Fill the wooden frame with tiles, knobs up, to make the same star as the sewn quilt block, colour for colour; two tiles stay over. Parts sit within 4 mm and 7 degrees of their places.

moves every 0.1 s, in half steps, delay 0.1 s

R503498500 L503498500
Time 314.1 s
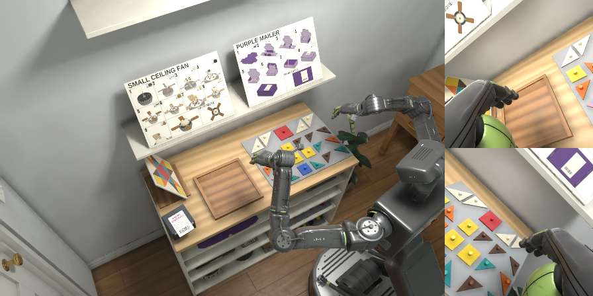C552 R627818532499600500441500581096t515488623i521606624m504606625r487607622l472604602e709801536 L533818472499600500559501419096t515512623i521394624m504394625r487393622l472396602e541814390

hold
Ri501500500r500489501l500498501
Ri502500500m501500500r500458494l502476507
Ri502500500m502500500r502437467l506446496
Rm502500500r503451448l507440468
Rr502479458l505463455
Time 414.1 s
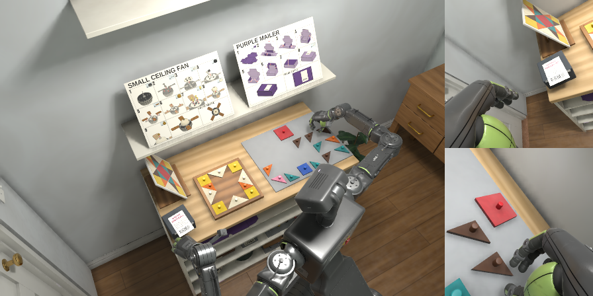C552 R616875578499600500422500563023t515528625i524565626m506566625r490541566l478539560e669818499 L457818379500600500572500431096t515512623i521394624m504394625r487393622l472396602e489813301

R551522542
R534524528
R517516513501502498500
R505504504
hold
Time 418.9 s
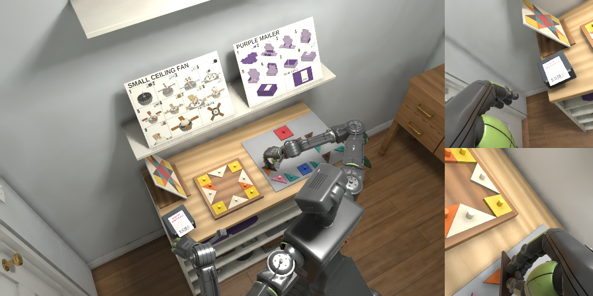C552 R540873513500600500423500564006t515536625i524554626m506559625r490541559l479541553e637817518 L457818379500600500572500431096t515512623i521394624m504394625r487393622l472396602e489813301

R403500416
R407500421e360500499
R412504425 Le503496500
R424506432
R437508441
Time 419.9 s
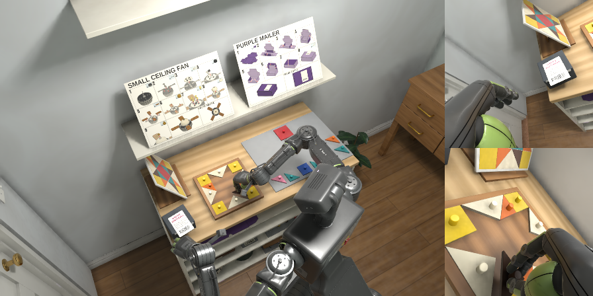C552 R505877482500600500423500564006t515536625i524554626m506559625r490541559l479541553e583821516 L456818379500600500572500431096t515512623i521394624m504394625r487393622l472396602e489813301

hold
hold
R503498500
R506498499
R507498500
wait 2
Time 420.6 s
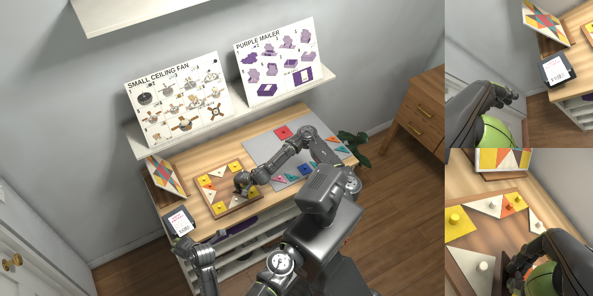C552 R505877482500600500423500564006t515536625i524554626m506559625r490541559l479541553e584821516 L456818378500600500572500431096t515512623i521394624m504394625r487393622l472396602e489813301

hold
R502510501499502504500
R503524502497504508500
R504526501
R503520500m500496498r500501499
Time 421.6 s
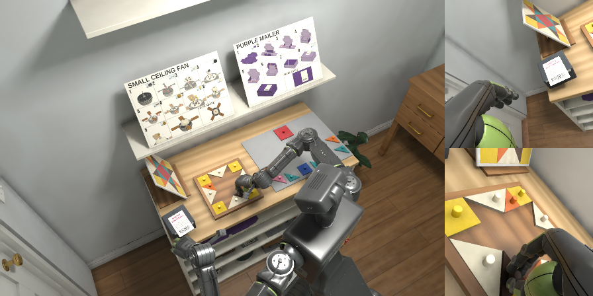C552 R506883482497600498424498565006t515536625i524554626m507558625r490542558l479541553e585826516 L456818378500600500572500431096t515512623i521394624m504394625r487393622l472396602e489813301

R503504500e494494498
R503502500e497492500
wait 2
Rt501505499i499498499m500497499
R503498500t500502500i500499500m500499500
Rt500499500i500501500m500501500
Rt500497500i500503500m500503500
R502494501t500495500i500506500m500505500
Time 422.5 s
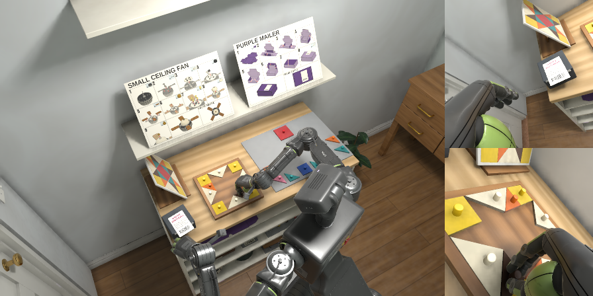C552 R507884481497600498424499565008t515535625i525556626m507560625r490542558l479541553e585825516 L456818378500600500572500431096t515512623i521394624m504394625r487393622l472396602e489813301

R502484501t500492500i500512500m500509500r500500502l500499502
R505468504t500495500i499509500m500505500r500500504
R510458507i499504499m500501500l500499505
R529460522r499500503
R550466543500502500500l500500504
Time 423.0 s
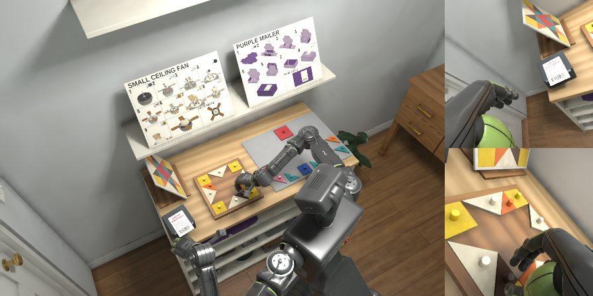C552 R508877483497600498424498565024t515528625i524566625m507566625r490542562l478539557e589822518 L456818378500600500572500431096t515512623i521394624m504394625r487393622l472396602e489813301

R572478557500504500500r500500502
R586488566500504500500e605484517
R595494570501504498500r500499501
R601496572500504497500r500499501
R603498569498504499500
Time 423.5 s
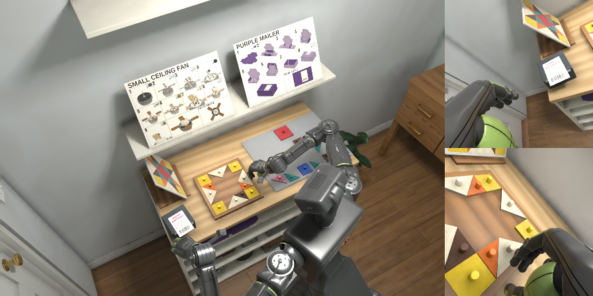C552 R526874498497600499426498567023t515528625i524566625m507566625r490542564l478539559e612819522 L457818379500600500572500430096t515512623i521394624m504394625r487393622l472396602e489813301

R606498566500504500500r500499501
R607498561501504498500
R611498559500504497500
R613500556500504497500r500500501
R616500556500506500500
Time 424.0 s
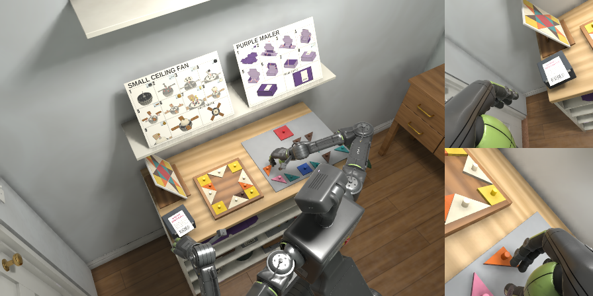C552 R555873515498600499428499570023t515528625i524566625m507566625r490540566l478540559e649819514 L457818379500600500572500431096t515512623i521394624m504394625r487393622l472396602e489813301

R615498553500506500500
R618498550501504498500
R619500546501504498500e583498405 Le498500499
R620502544501504498500e570502405
R616504539500504497500e553502414
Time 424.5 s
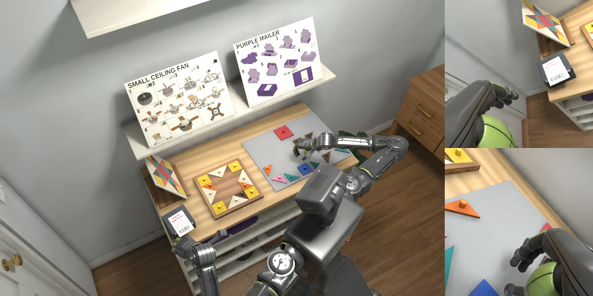C552 R590873530499600500432499573023t515528625i524566625m507566625r490540566l478540559e681817485 L457818378500600500572500431096t515512623i521394624m504394625r487393622l472396602e489813301

R613510533500504497500
R601514529
R587518524501502498500
R565524517
R544528511498502499500
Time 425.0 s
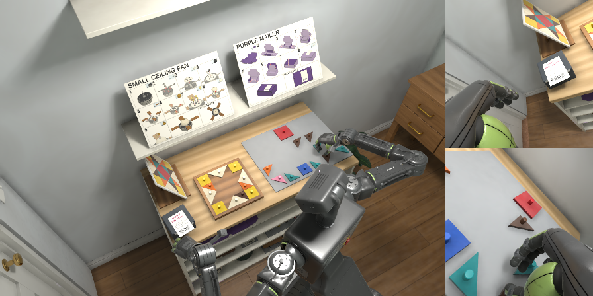C552 R617877538500600500434499575023t515528625i524566625m507566625r490540566l478540559e688816469 L457818378500600500572500431096t515512623i521394624m504394625r487393622l472396602e489813301

R522518507
R505506504
R499500502501500498500
hold
hold
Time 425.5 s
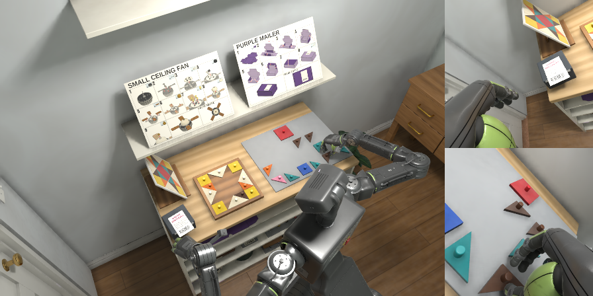C552 R622880539500600500434500575023t515528625i524566625m507566625r490540566l478540559e689815468 L457818378500600500572500431096t515512623i521394624m504394625r487393622l472396602e489813301

hold
hold
R494500501
R493500502
hold
hold
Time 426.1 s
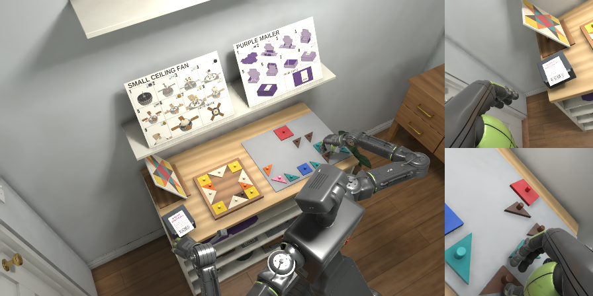C552 R621880539500600500434500576023t515528625i524566625m507566625r490540566l478540559e688815468 L457818378500600500572500431096t515512623i521394624m504394625r487393622l472396602e489813301

hold
R497512500t500507499i500496500m500495500e502508501
R498524499
R500526500i500496500m500495500
R499520502t500504500i500496500m500495500
R499512502i500496500m500495500
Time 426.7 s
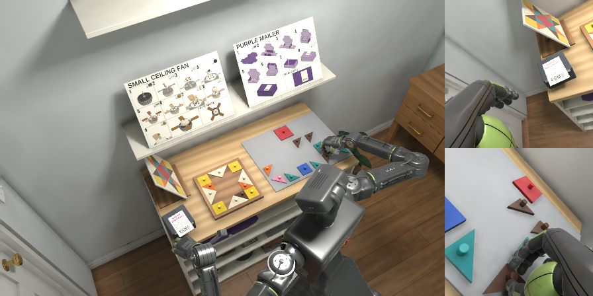C552 R621885539500600500434500576012t515534624i524561625m507560625r490540566l478540559e688816469 L457818378500600500572500431096t515512623i521394624m504394625r487393622l472396602e489813301

Rt500503500i500496500m500494500
Rt499500500i500499500m500499500
R498500499t500505498i499499499m499498498r500500499l501500499
Rt500508498i499498499m499497498r500500497l501500497
Rt501508498
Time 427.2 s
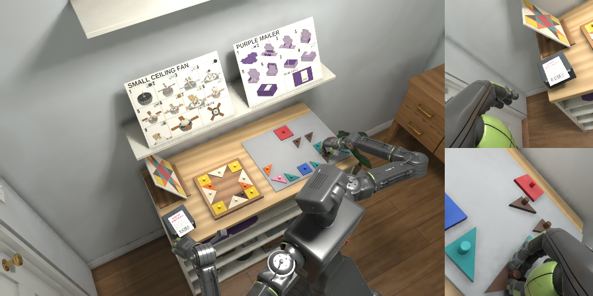C552 R621886539500600500434500576008t515536624i523559625m506557625r490540565l479540558e688816469 L457818378500600500572500431096t515512623i521394624m504394625r487393622l472396602e489813301

Rt501506498i500497499r500500497l500500497
Rr500500497
R499496502l500500498
R496476502r500500497l501501498
R490456500
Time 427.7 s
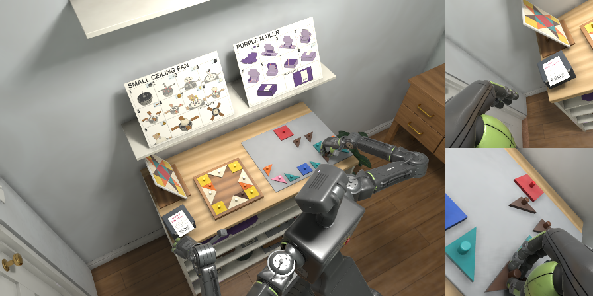C552 R621884539500600500434500576007t516536624i524559625m506557625r490540561l479540554e688816469 L457818378500600500572500431096t515512623i521394624m504394625r487393622l472396602e489813301

R471450495
R447456490t500506499r500501499l500500499
R421468485e486508542
R402480480e474510561
R389488478e462506579
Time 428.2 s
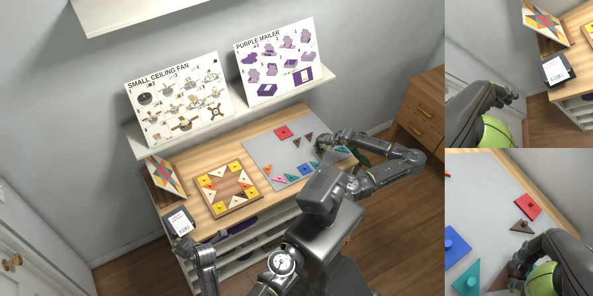C552 R608874536500600500435500576007t515536624i524559625m506557625r490541559l479541553e686816473 L457818378500600500572500431096t515512623i521394624m504394625r487393622l472396602e489813301

R381494474e447502593
R378498475e432502599
R377500474
R378500475
R379498473
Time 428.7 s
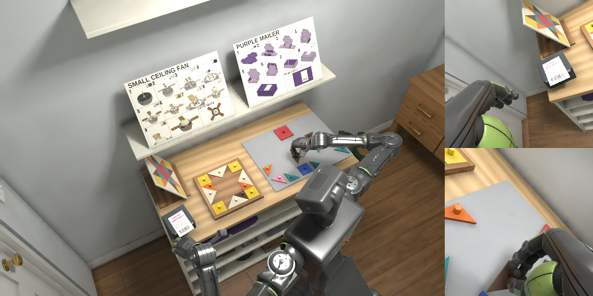C552 R576873529500600500434500575007t515537624i524559625m506557625r490541559l479540553e670817498 L457818378500600500572500431096t515512623i521394624m504394625r487393622l472396602e489813301

R379500473e382500581
R379500473e374496570
R379498473e369496556
R381500474e368500540
R381498474
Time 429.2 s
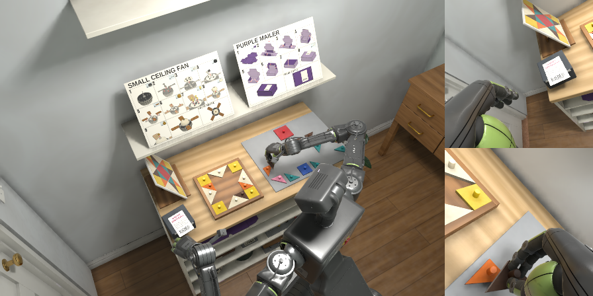C552 R543874522500600500435500576007t515537624i524559625m506557625r490541559l479540553e638818518 L457818379500600500572500431096t515512623i521394624m504394625r487393622l472396602e489813301

R381500472
R387502474502500501500
R393502476e384504494
R406504478e399498488
R423508482
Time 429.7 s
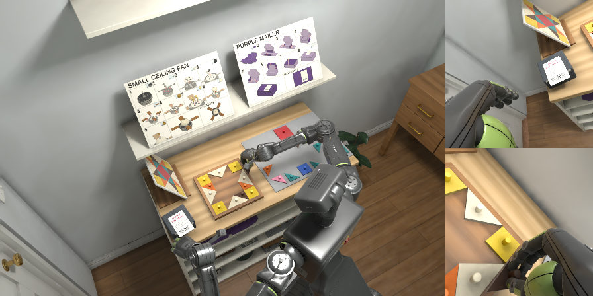C552 R509875514501600500435500576007t515537624i524559625m506557625r490541559l479540553e599818521 L456819379500600500572500431096t515512623i521394624m504394625r487393622l472396602e489813301

R444512487
R462512491
R481506495
hold
hold
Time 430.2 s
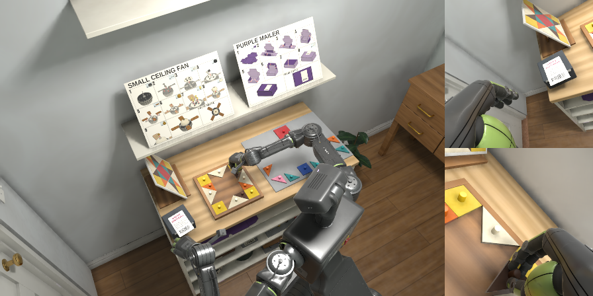C552 R500877512500600500435500576007t515537624i524559625m506557625r490541559l479540553e589820518 L456818379500600500572500431096t515512623i521394624m504394625r487393622l472396602e489813301

hold
hold
hold
R506498499t499506498i499496499r500501499
R508498499
hold
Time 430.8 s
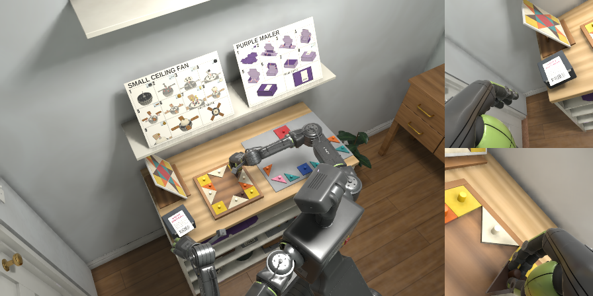C552 R500877512500600500435500576006t515537624i524559625m506557625r490542558l479540553e589820518 L456818379500600500572500431096t515512623i521394624m504394625r487393622l472396602e489813301

hold
hold
R503502500499512502500
R503506500498524503500
R503512500499520502500
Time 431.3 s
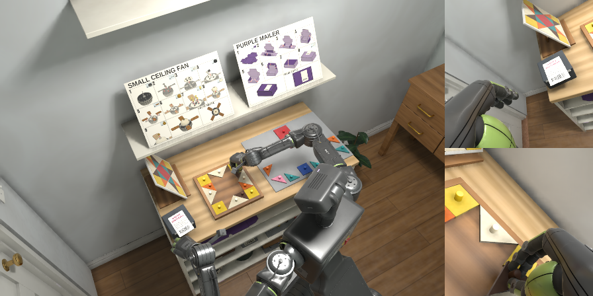C552 R501878512499600499439500580006t514537624i524558625m506557625r490542558l479540553e589821518 L456818379500600500572500431096t515512623i521394624m504394625r487393622l472396602e489813301

R503518500
R503522500
R503520500
R503512502
R505506504
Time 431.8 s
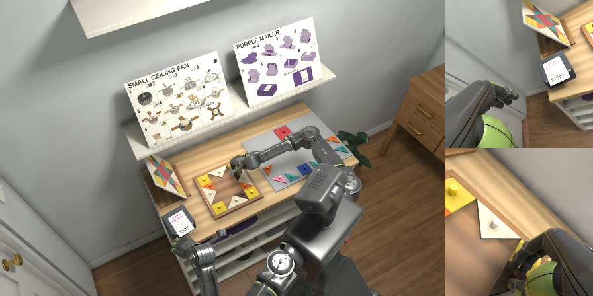C552 R501883512499600499444500583006t514537624i524558625m506557625r490542558l479540553e588824517 L456818379500600500572500431096t515512623i521394624m504394625r487393622l472396602e489813301

R506502505
R505500504t502506498
R503502502
R504504501
hold
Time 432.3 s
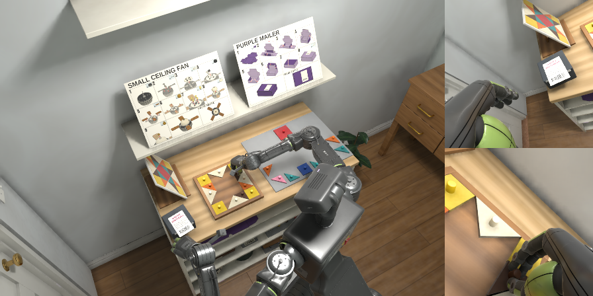C552 R501884513499600499444500583006t515537624i524558625m506557625r490542558l479540553e588825517 L456818379500600500572500431096t515512623i521394624m504394625r487393622l472396602e489813301

Rt500504499i499498500m500498500
Ri499498499r500500501l500500501
Ri499497499
Rt500503499i500498499m500499499
Rt500501500i500499500
R502498501t500499500i500501500m500501500r500500499l500500499
Rt500497500i500504500m500503500
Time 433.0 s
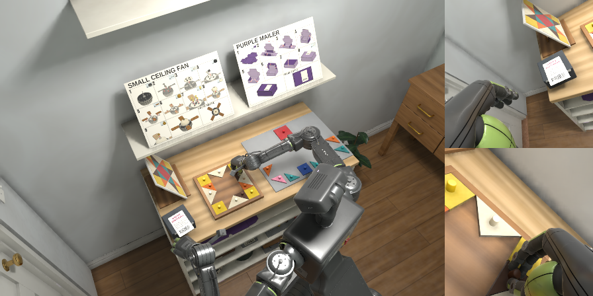C552 R501884513499600499444500583008t515535624i524559625m506557625r490542559l478540554e588825517 L456818378500600500572500431096t515512623i521394624m504394625r487393622l472396602e489813301

R503496500t500495500i500506500m500506500
R503492500t500493500i500507500m500508500r500500502l500500502
R503484500t500495500i500503500
R504470501r500497504l501498503e503482502
R511460506r500498504l501498503e511472506
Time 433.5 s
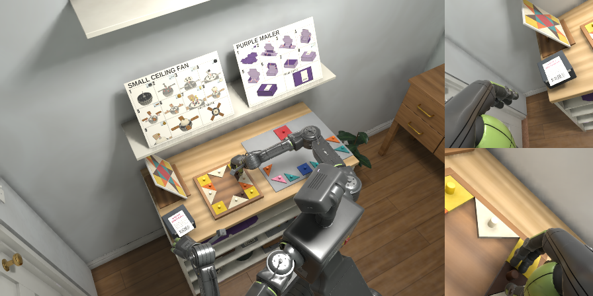C552 R501881513499600499444500583023t515528624i524566625m506565625r490541561l478540555e589823518 L456818379500600500572500431096t515512623i521394624m504394625r487393622l472396602e489813301

R533460520500506500500l501499503
R557468534500510500500r500500502
R576476548500512500500r500500502l500500502
R590488556500514500500
R599494561500516500500r500501501e591492509
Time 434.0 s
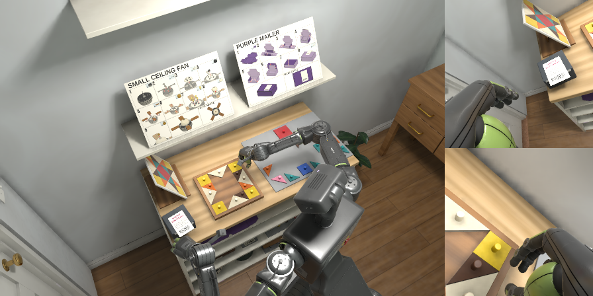C552 R517874523499600500452500588023t515528624i524566625m506566625r490540565l479539559e604819521 L457818379500600500572500431096t515512623i521394624m504394625r487393622l472396602e489813301

R605496563500518500500e600490504
R607496564500518500500e601494497
R606500566500518497500e597496491
R604500565500518497500
R604498565500516500500
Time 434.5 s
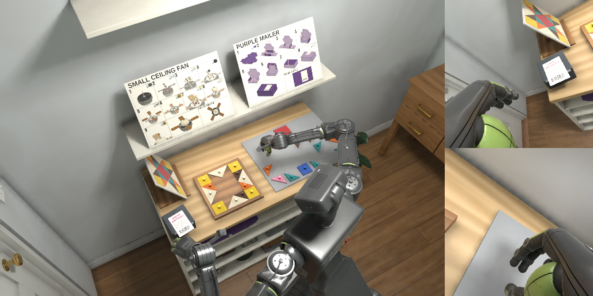C552 R545874540499600500467500594023t515528624i524566625m506566625r491540566l479539559e631818520 L457818379500600500572500431096t515512623i521394624m504394625r487393622l472396602e489813301

R606498566500518500500
R604500565501518498500
R601504562501516498500
R595508560501516498500
R584512552500514500500
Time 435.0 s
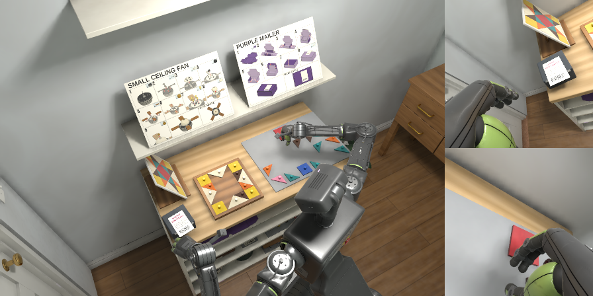C552 R573875558500600500482500598023t515528624i524566625m506566625r491540566l479539559e651818512 L457818379500600500572500431096t515512623i521394624m504394625r487393622l472396602e489813301

R568518542500512500500
R553526533501510498500
R536526522501506498500
R519518512
hold
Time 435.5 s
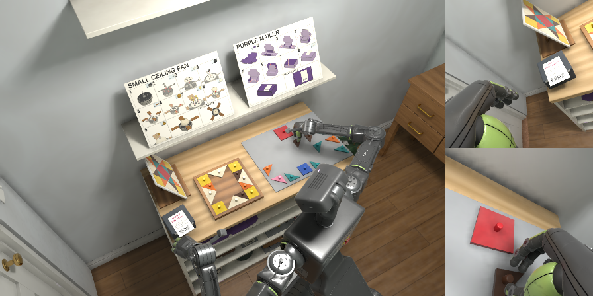C552 R585881566500600500490500599023t515528624i524566625m506566625r491540566l479539559e657819509 L457818379500600500572500431096t515512623i521394624m504394625r487393622l472396602e489813301

hold
hold
hold
hold
R497498498
hold
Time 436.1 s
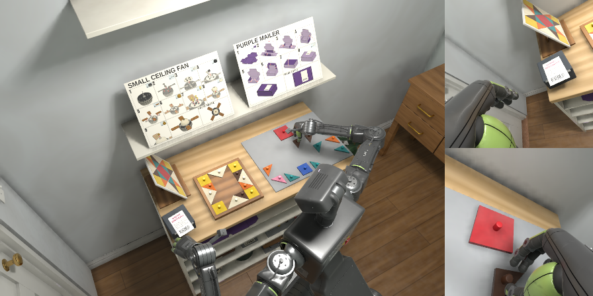C552 R585881565500600500490500599023t515528624i524566625m506566625r491540566l479539559e657819509 L457818379500600500572500431096t515512623i521394624m504394625r487393622l472396602e489813301

hold
hold
R500512500t500505500i500495500m500495500
R502524501
R503526500t500505500i500495500m500495500
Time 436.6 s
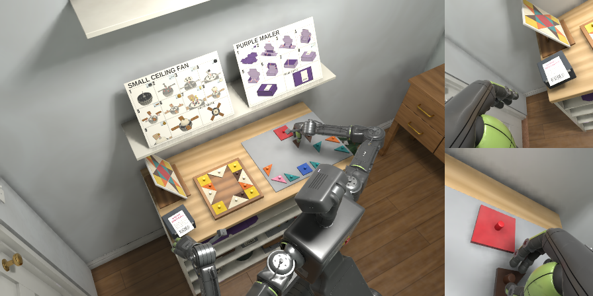C552 R585883565500600500489500599016t515532624i524562625m506562626r491540566l479539559e656820509 L457818379500600500572500431096t515512623i521394624m504394625r487393622l472396602e489813301

R501520498t500504500i500495500m500495500
Rt500504500i500495500m500495500
R500502500t500504500i500495500m500495500
Ri500499500m500500499
Rt501505498i499498499m500498498l500501500
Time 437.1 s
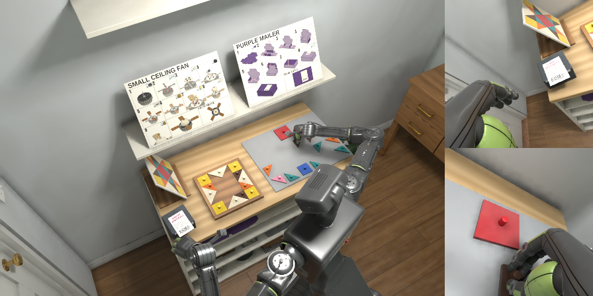C552 R585886565500600500490500599008t515535625i524557626m506558626r491540566l479539559e656820509 L457818378500600500572500431096t515512623i521394624m504394625r487393622l472396602e489813301

Rt501507498i499497499m500496498r500500497l501501498
hold
Rr500500497l501500497
Rt501507498r499500497
R500498500l500500498
R498476499r500500497l500500498
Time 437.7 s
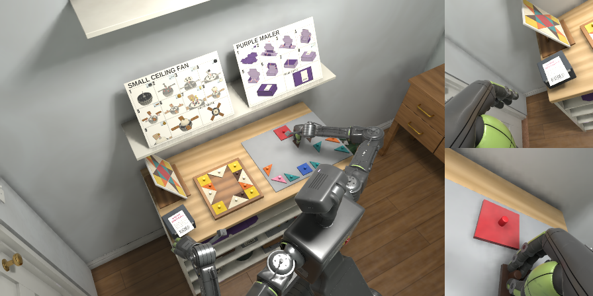C552 R585886565500600500490500599007t515535625i524557626m506557625r490540561l479539556e656820509 L457818378500600500572500431096t515512623i521394624m504394625r487393622l472396602e489813301

R492454497500498500500t500507498i499496499r500501498
R473446487500490500500l500501498
R449452474500480500500e486488512
R426468461500470500500r500501499e473490519
R408480455500464500500t500506499i499497499e460494522
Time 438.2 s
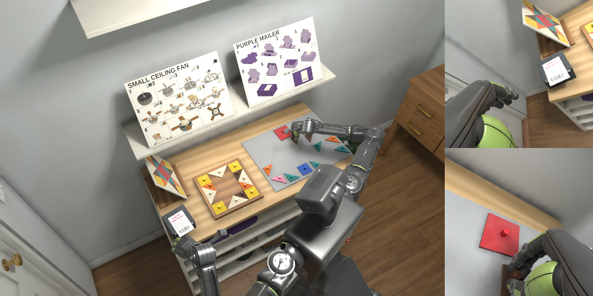C552 R579876562500600500482500598007t515536624i524557626m506557625r490541559l479540553e655818510 L457818379500600500572500431096t515512623i521394624m504394625r487393622l472396602e489813301

R395490447500460500500t500505499m500497499r500501500e449500527
R388492442499456502500i500498499r500500501l500500501e440498529
R387498441499454502500
R388498442500456500500
R387498441500456500500t501506498i499497499
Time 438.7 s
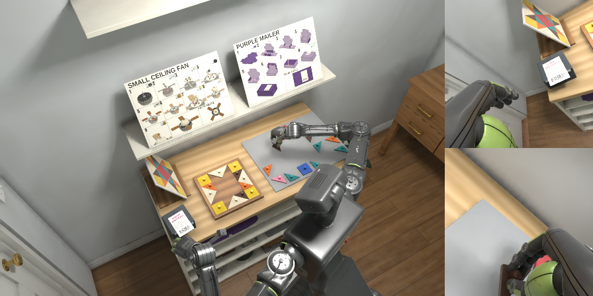C552 R551873548500600500446500584007t515535625i524557626m506557626r490542559l478540554e641818517 L457818379500600500572500431096t515512623i521394624m504394625r487393622l472396602e489813301

R387498441499454502500e419496521
R388498442499454502500
R388498442500456500500t500507498
R389498441500456500500r500500499l500500499
R388498439500454503500t500506498
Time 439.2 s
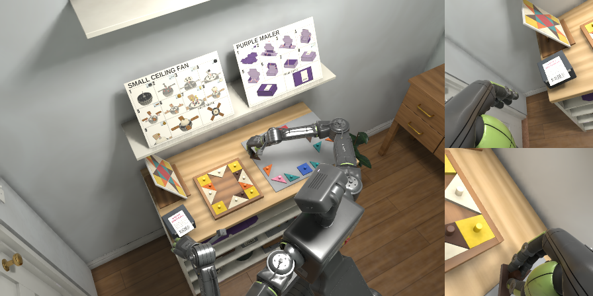C552 R520873532501600500416501555007t515535625i524557626m506557626r490542559l478540554e617818522 L457818379500600500572500431096t515512623i521394624m504394625r487393622l472396602e489813301

R388498442500454503500e399500491
R388500442499456502500t501507498
R394500444499458502500
R400502446500460503500
R412504453502464501500
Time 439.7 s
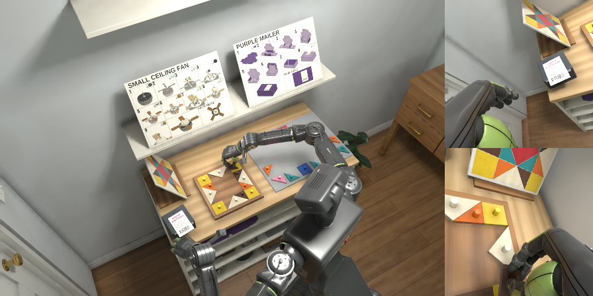C552 R487874514500600499401501512007t515536624i524557626m506557626r490542559l478540553e584821516 L456818379500600500572500431096t515512623i521394624m504394625r487393622l472396602e489813301

R426506461502470501500
R446510471500476503500
R465512480500484503500
R484508491500492500500t500506499
R497502498500498500500t500505499
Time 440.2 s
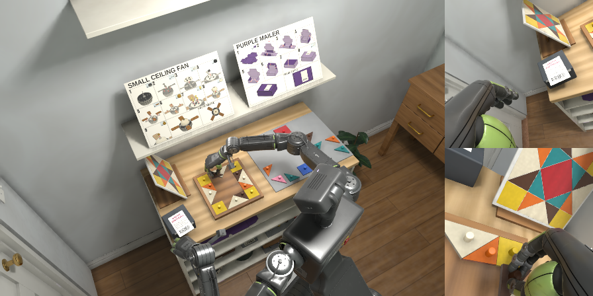C552 R470877506500600500401500490007t515536624i524557626m506557626r490542559l478540553e569825508 L456818378500600500572500431096t515512623i521394624m504394625r487393622l472396602e489813301

Rr500500501l501500501
hold
hold
R503498500
R504504501
R505518504
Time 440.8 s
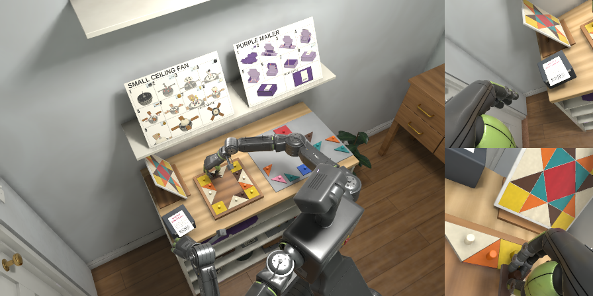C552 R470877506500600500401500489007t515535625i524557626m506557626r490542560l479540554e569825508 L456818379500600500572500431096t515512623i521394624m504394625r487393622l472396602e489813301

R505526504e497508498
R502524501
R500516500
R499510502
R498502503
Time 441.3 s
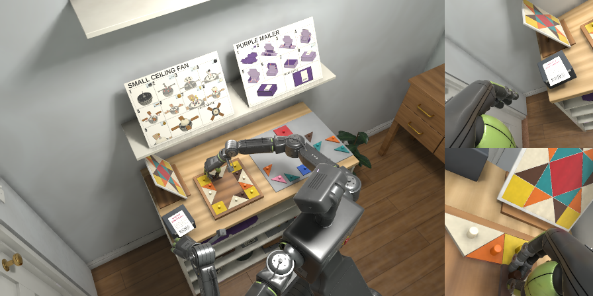C552 R470883506500600500401500489007t515535625i524557626m506557626r490542560l479540554e569828507 L456818379500600500572500431096t515512623i521394624m504394625r487393622l472396602e489813301

R498500503
R499500502
R502502501
R502502501
R502502501
